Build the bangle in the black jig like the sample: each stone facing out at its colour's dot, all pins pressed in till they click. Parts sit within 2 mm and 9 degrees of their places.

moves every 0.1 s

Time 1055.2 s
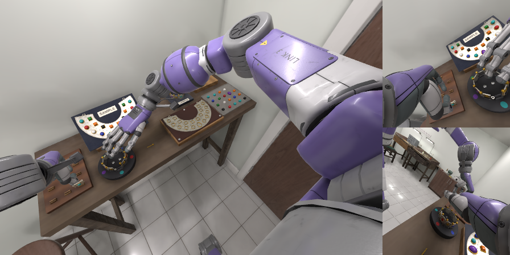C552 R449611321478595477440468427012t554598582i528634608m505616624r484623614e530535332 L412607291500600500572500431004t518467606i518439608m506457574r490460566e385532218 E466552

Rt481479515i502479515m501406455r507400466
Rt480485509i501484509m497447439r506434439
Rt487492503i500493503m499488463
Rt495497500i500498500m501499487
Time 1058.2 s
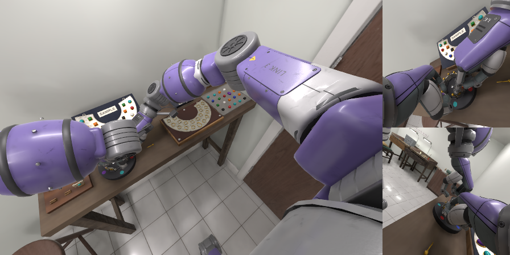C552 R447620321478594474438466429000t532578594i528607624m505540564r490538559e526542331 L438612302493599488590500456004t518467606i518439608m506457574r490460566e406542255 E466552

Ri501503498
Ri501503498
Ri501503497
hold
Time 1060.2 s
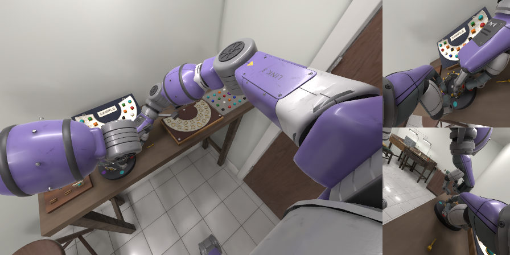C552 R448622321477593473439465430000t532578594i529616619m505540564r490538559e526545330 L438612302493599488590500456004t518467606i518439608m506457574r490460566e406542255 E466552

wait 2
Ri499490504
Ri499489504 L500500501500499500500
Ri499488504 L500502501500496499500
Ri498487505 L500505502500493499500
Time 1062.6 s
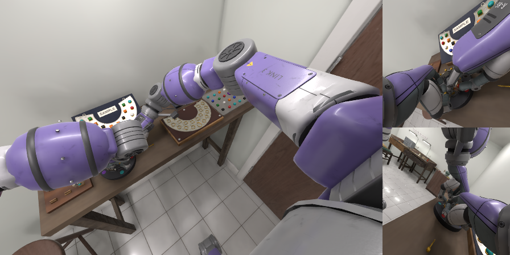C552 R447622321477593472439464430000t532578594i529611621m505540564r490538559e526545330 L438619303496599487595500469000t518465607i519445608m506457574r490460566e409546257 E466552

Lt500499498i500502498
Lt501493497i501503497m500500498r500500498
Lt501490495i501506495m500500497r500500497
Lm500500497
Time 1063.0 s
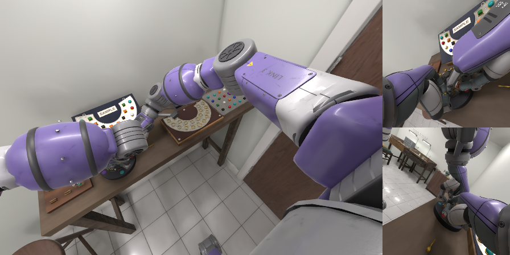C552 R447622321477593472439464430000t532578594i529611621m505540564r490538559e526545330 L438619303496599487595500469000t518464606i519447607m507457572r490459564e409546257 E466552

Ri498482504 Lt501491496i502508496m500500497r500500497
Lm500500497r500500497
Lm500500497
Ri497482504 Lm500500497r500500497
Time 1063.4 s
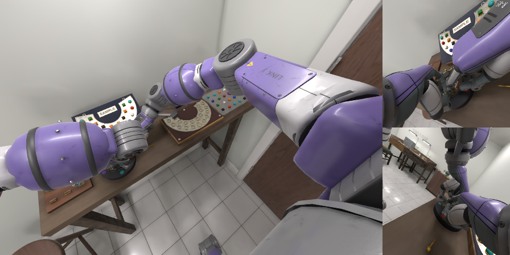C552 R447622321477593472439464430000t532578594i529610621m505540564r490538559e526545330 L438619303496599487595500469000t517463606i523448607m507457568r490459561e409546257 E466552

R502508502
Lm500500497r500499497
Ri498482504 Lm500500497
Lt501495498i497504498r500499498
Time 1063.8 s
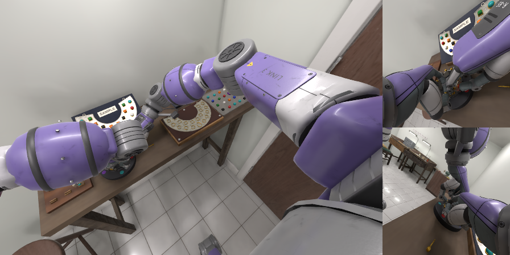C552 R447622321476593472439463430000t532578594i528609621m505540564r490538559e526545330 L438619304496599487595500469000t517463606i523448607m507457565r490459557e409546257 E466552

Lt502497499i497503499m500499498r500499499
L500499500i498503498r500498499
Ri498482505 L500498500i500503498r500499500
L499497500
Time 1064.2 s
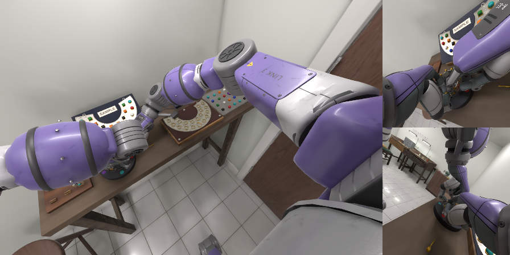C552 R447622321476593472439463430000t532578594i529609621m505540564r490538559e526545330 L438618303496599487595500469000t519464606i519447608m507456563r490457556e409546257 E466552

L499497501
Ri498482505 L500497501t500494498i500505498
L500497501t500495498i500504499
hold
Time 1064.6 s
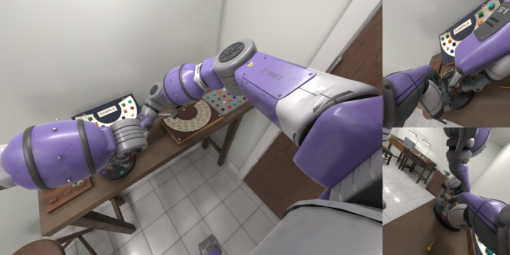C552 R447622321476593472439463430000t532578594i529610621m505540564r490538559e526545330 L438617303496599487595500469000t518463607i519447608m507456563r490457556e409546257 E466552

Lt501495497i501505497
Lm500500501
hold
Lt501496498i501503498
Lt500499500i500501500m500500499
Lt500501500i500499500m500500499
Lt500502500i500498500
Lt500503500i500497500
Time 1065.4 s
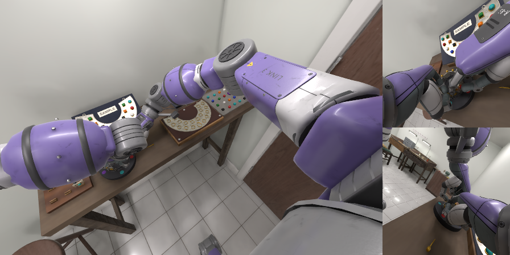C552 R447622321476593472439463430000t532578594i529610621m505540564r490538559e526545330 L438617304496599487595500469000t518464607i519447609m507456563r490457556e409545257 E466552

Lt500504500i499494500m500500502r500501501
Li499493500m500501506r500501505
Ri498483504 Lt499501499i499495499m500501508r500502506
Lt499500500m500501507r500502506
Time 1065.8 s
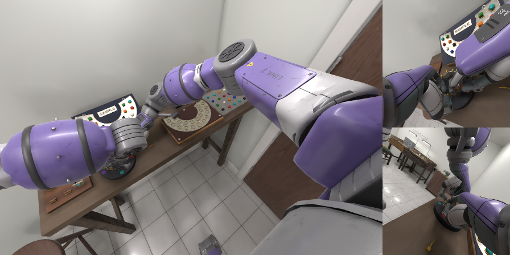C552 R447622321476593472439463430000t532578594i529610621m505540564r490538559e526545330 L438617303496599487595500469004t518468607i518439608m507457568r490459561e409545257 E466552

Lm500500505r500501505
hold
Lm499500502r500500502
R502509502 L500501500501500499500
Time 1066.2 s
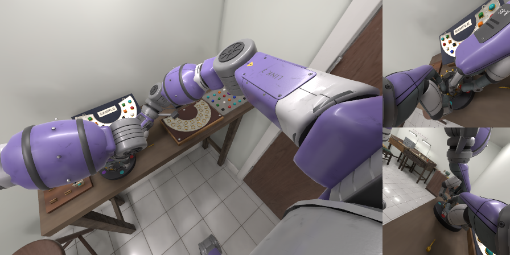C552 R447622321476593472439463430000t532578594i529610621m505540564r490538559e526545330 L438617303496599487595500469004t517467607i518439608m507457573r490460565e409545257 E466552

R502510502 L500502501504500498500
R502510502 L499502501507500498500m500499501
R502510502i498482505 L499502501509500497500
L499502500508500497500
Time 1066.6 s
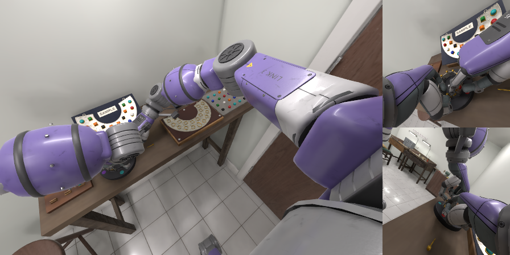C552 R447622322476593472439463430000t532578594i529611621m505540564r490538559e526546330 L438617304499600495595500469005t517467607i518439608m506457574r490460566e407546254 E466552

L500501500505500498500
hold
Ri498480505
hold
hold
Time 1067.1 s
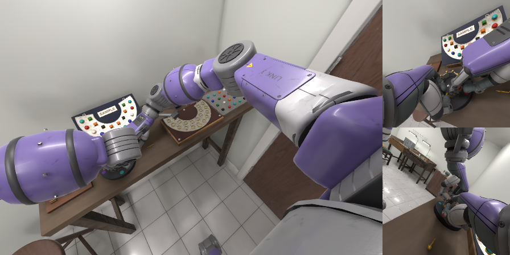C552 R447622322476593471439463430000t532578594i529611621m505540564r490538559e526546330 L438618304500600500595499469005t517467607i518439608m506456574r490460566e405547253 E466552

Ri497480506
Ri497479506
L499501502
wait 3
R501511501
R501511500i498479505
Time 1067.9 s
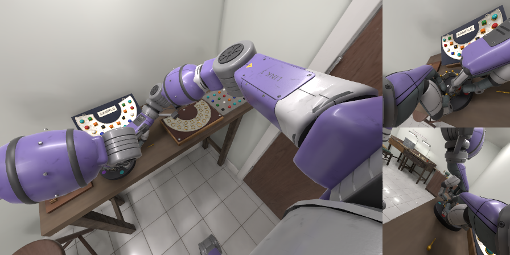C552 R447622322476593471439462430000t532578594i529611621m505540564r490538559e526546330 L438618304500600500595499469005t517467607i518439608m506456574r490460566e405547253 E466552

R501512500
R501513500
Ri498478505
R502512500
Ri497477505
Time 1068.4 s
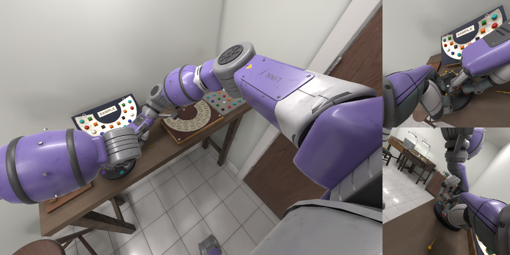C552 R447622321475592471439462430000t532578594i529611621m505540564r490538559e525547330 L438618304500600500595499469005t517467607i518439608m506456574r490460566e405547253 E466552

hold
Ri497477505
hold
hold
hold
Ri498477506
hold
Ri498476506
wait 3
Ri498475506 L499502501
L499504501500500501500
L500505500
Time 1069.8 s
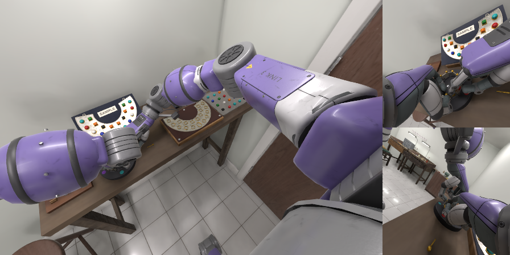C552 R447622321475592471439462430000t532578594i529611621m505540564r490538559e526547330 L438618304500600500595500469005t517467607i518439608m506456574r490460566e406547253 E466552

L500506500
Ri497475505 L499506501
L499505501
hold
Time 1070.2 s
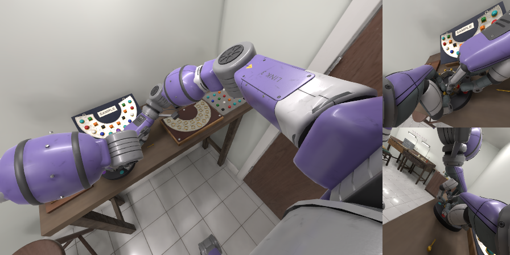C552 R447622321475592470439461431000t532578594i529610621m505540564r490538559e526547330 L438620304499600500595500469005t517467607i518439608m506456574r490460566e406548253 E466552

Ri497475505
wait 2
Lt500495500i501505500
hold
Li500505500
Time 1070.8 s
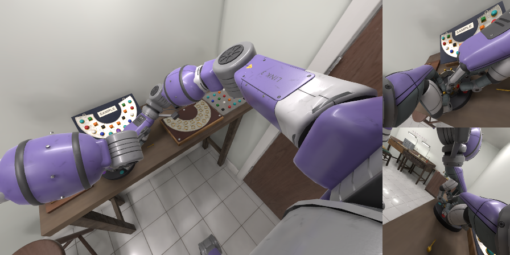C551 R447622321475592470439461430000t532578594i528610621m505540564r490538559e526547330 L438620304500600500595500469000t517464607i519443608m506456574r490460566e406548253 E466552

Lt500503500i500505500
Lt500503499i500505500
Ri498476505 Li500503499
Lt501495497i501504497m500500499
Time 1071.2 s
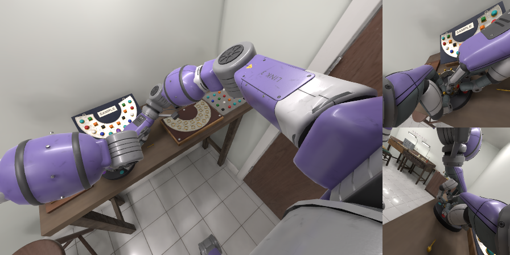C552 R447622321475592470439461430000t532578594i529610621m505540564r490538559e526547330 L438620304499600500595500469000t517467606i519447608m506456574r490460566e406548253 E466552

Lt502489495i502508494m500500497r500500497
Lt500499501i500502501m500500501r500500501
Lt500496498i500504498m500500499r500500499
Lt501491495i501509495m500500498r500499498
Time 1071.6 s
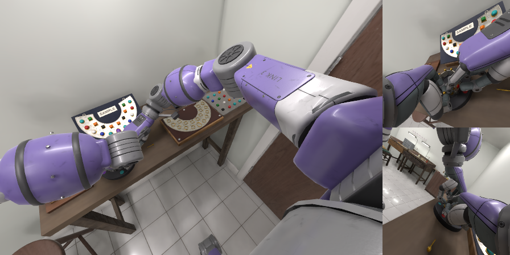C551 R447622321475592470439462431000t532578594i529610621m505540564r490538559e526547330 L438620304499600500595500469000t517464606i519449607m506456573r490460565e406549253 E466552

Lt502485490i503513490r500500497
Lt502486491m500500497r500500497
Lt502484491i503514490m500500497r500500497
Li503514491m500500497
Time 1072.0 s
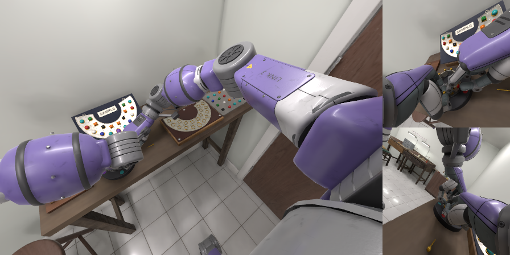C552 R447622321475592470439461431000t532578594i529610621m505540564r490538559e526547330 L438621304499600500595501469000t517463605i520450607m506456569r490459561e406549253 E466552

Lm500500497r500500497
Li503514490m500500497r500499497
hold
Lm500500497r500499498
hold
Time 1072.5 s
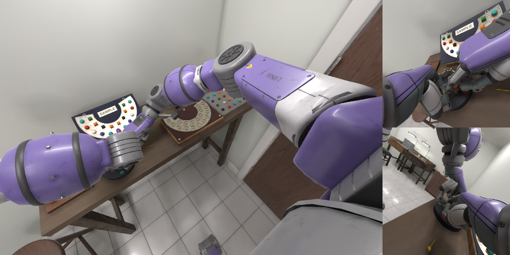C552 R447622321475592470439462431000t532578594i529610621m505540564r490538559e526547330 L438621304499600500595501469000t517462606i520450607m506456565r490458557e406549253 E466552

Ri498476506 L500499501t503484491m500499498r500499499
L500498501
L500497501
L500496501
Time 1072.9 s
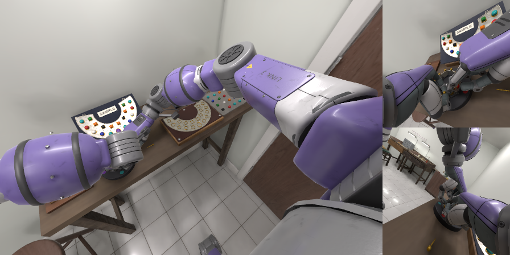C552 R447622321475592470439461431000t532578594i529611621m505540564r490538559e526547330 L438620304499600500595501469000t517462606i519450608m506455563r490457556e406548253 E466552

Ri498476505 L500495501e499494501
hold
hold
Ri497476505 L500499501
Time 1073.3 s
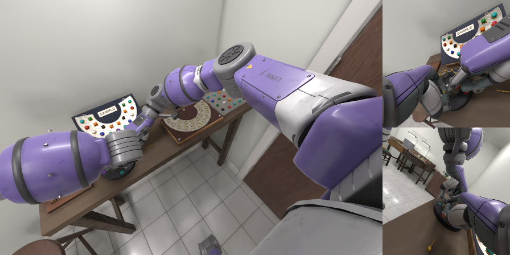C552 R447622321475592471439462431000t532578594i529610621m505540564r490538559e526547330 L438619304499600500595501469000t517462606i519450608m506455563r490457556e406547253 E466552

hold
hold
L500499501
L500498501
L500497501
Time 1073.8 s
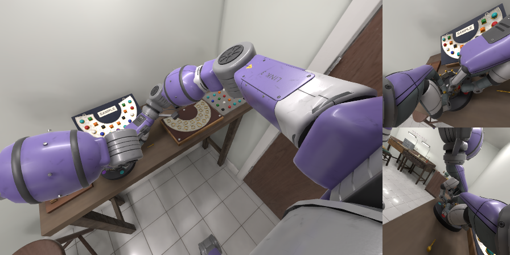C552 R447622321475592470439461431000t532578594i529610621m505540564r490538559e526547330 L438619304499600500595500469000t517462606i519450608m506455563r490457556e406547253 E466552

L500497501
L500497501
L500497500
Ri497476505 L500496500
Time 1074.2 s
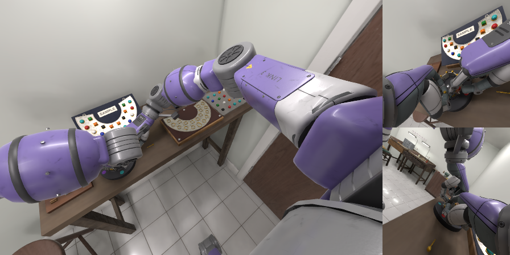C552 R447622321475592470439461431000t532578594i529610621m505540564r490538559e526547330 L438618304500600500595500469000t517462606i519450608m506455563r490457556e406546253 E466552

L499495500
L499496501
hold
hold
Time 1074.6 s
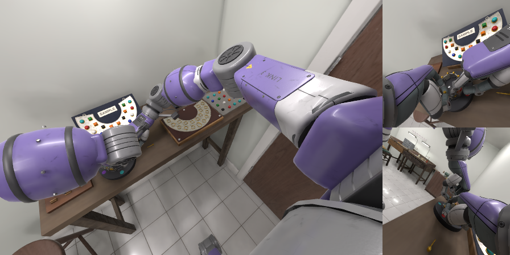C552 R447622321475592470439461431000t532578594i529610621m505540564r490538559e526547330 L438616304500600500595500469000t517462606i519450608m506455563r490457556e405546253 E466552

hold
L499493501t504487492i503512491m500500499r500499499
L496485500500501500500t503489493i502510493
L485479500500504500500t502490494i502508494
L473480499500507499500t501491495i501507495e479479480
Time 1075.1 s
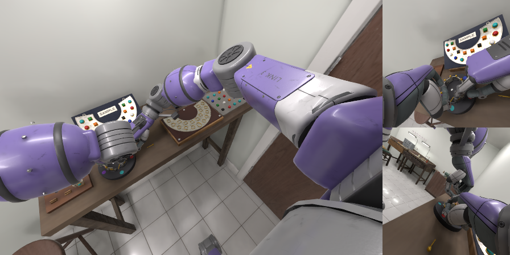C552 R447622321475592470439461431000t532578594i529610621m505540564r490538559e525547330 L436611304499600500594501467000t517461606i520451607m506455562r490456555e403543251 E466552

R501510501 L465487499500513499500t501492496i501506496e475479472
L475495499500511500500
L489500500t501493496
Ri497478504
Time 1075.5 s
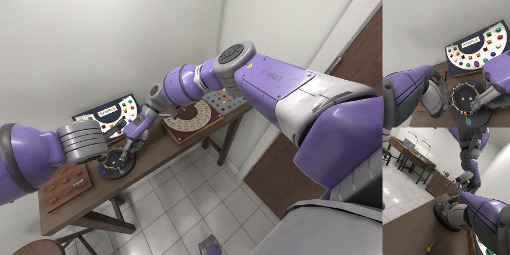C551 R447622321476592471439462430000t532578594i529609622m505540564r490538559e526546330 L427607304500600500589500455000t517460606i521451607m506455562r490456555e396537244 E466552

R500501501500500500500 L500501501500500500500i500505497
Lt501494497
Ri497480503 Li499504497
Lt501495497i498503498
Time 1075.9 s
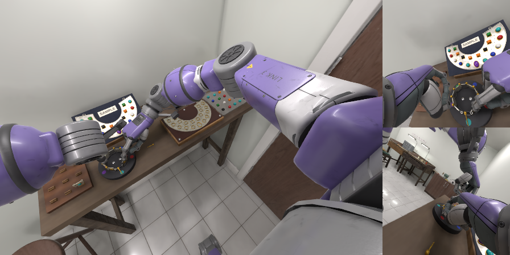C552 R447621321475592469440460431000t532578594i528602623m505540564r490538559e526547330 L427607304500600500589500455000t517460606i523451606m506455562r490456555e396537244 E466552

Ri497485503
Ri497487503 Lt501496497i500503497
Ri498488503 Lt500501499i499498500m500499499
Lm500500502r500501502
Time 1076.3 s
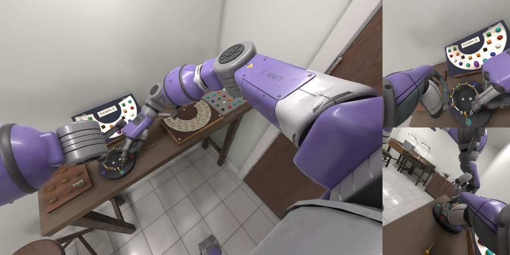C552 R447621321475592469440460431000t532578594i528602624m505540564r490538559e526546330 L427607304500600500589500455000t517460605i521450606m506455562r490456555e396537243 E466552

Ri498488503 Lt500501500m500501504r500502503
Ri498490502 Lr500502504
Ri497491502 Lt501497499i501503499m500501503
R501503502 L496500498500502500500t502490494i502509494
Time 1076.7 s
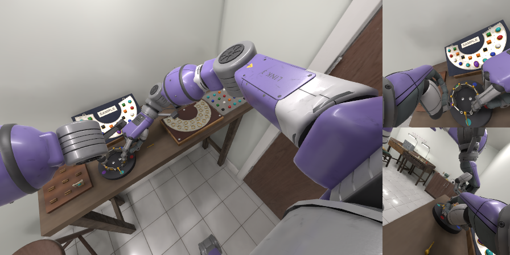C552 R447621321475592469440460431000t532578594i528603624m505540564r490538559e526546330 L427607304500600500589500455000t517461605i520449607m506456566r490459559e396537243 E466552

R501500502i498493502 L491499493499505499500t503482488i503516488
R500497502i498494502 L482498487499509498500t503482487i504516486m500500497r500499497
R500493502 L474497481498514497500t503486491i504512491
R500488501i499496501 L469496476498517497500t502491494i503508494e477486449
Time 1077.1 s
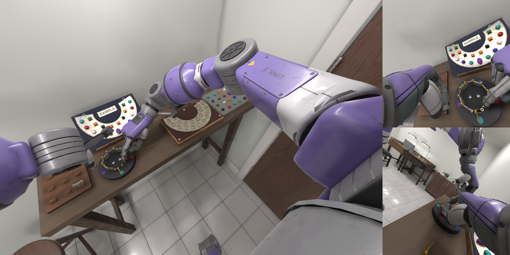C552 R447619321475592470440461430000t532578594i527601625m505540564r490538559e527545330 L420606299502600498583498445000t517460605i520450606m507456564r490458557e391535233 E466552

R500483501i499498500 L468496475498518497500t501496497i502504498m500500497r500499498e482486448
R500478495504502500500i501503499 L468496476498517497500t500501499i501499500r500499498
R501475487511504500500i502508498 L471497478498515498500t500502500i500498501m500499499
R501478479520507500500i502509497 L479498483498512498500i499498501m500499502r500500501
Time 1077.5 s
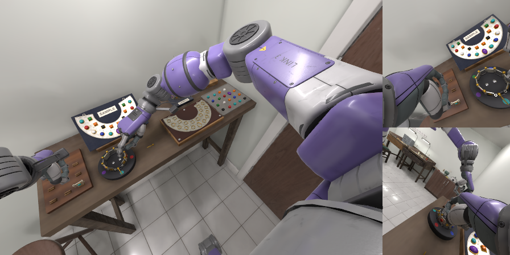C552 R447611319475594478437467430000t532578594i527603624m505540564r490538559e532536332 L408605289505600495568493427000t517462604i521449606m507456562r490457555e384530212 E466552

R501485475527510500500i501507497 L486498489498508499500m500500504r500501503
R501492472529511500500 L492500494499504499500t502490495i502509494m500500504r500502504
R501496471527510499500 L497501498t503481488i503516487r500501503
R501497478520508499500 Lt504479485i505518485m500500499r499500500
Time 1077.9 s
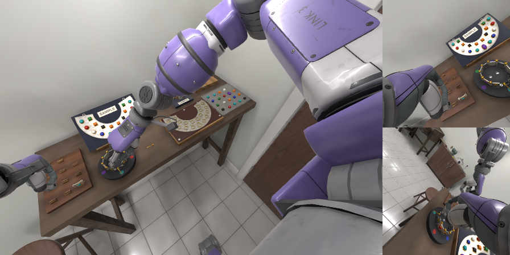C552 R447607310475595518427494432000t532578594i528609621m505540564r490538559e527511330 L404604286506600493562491422000t517461604i520450605m507456566r490458559e384529205 E466552

R502498486512505499500e473470485 Lt503483489i504514489m500500497r500499497
R502500492e489492494 Lt502488492i503511492
Re497500499 Lt501492495i502507496m500500497
Lt501497498i502503499m500499497r500499498
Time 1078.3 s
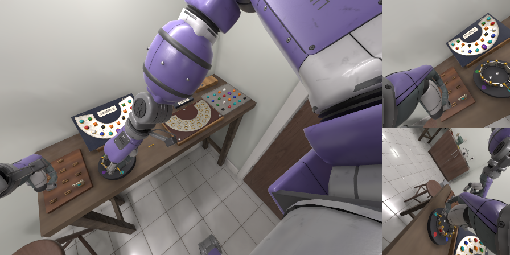C552 R448606306477593529424502435000t532578594i528610621m505540564r490538559e520503326 L404604286506600493562491422000t517460604i520450606m507456563r490457556e384529206 E466552

Lt500502500i500498501r500499498
Lm500499501r500499500
Li499498501m500501504r500501503
Lt501496498i501504498m500501505r500502504
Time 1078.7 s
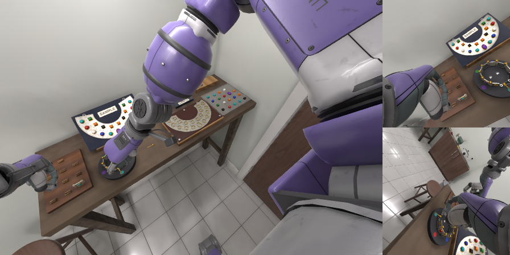C552 R448607306477593529424502435000t532578594i528610621m505540564r490538559e520503326 L404605286506600493562491422000t517462604i520448607m507455563r490457555e384529206 E466552

L500500499t502486492i503513491m500501504r500502504
Lt504479485i505519484m500500501r500500501
Lt504482488i504516487m500499498r500499498
Lt503487492i504512491m500500497
